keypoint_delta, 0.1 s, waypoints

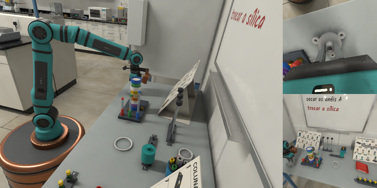R -14 551 1077, 0 100 0, 25 0 97, 26. Camera 588, 3 49 87, 100 -7 0

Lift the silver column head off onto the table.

R500500500495501481505501519
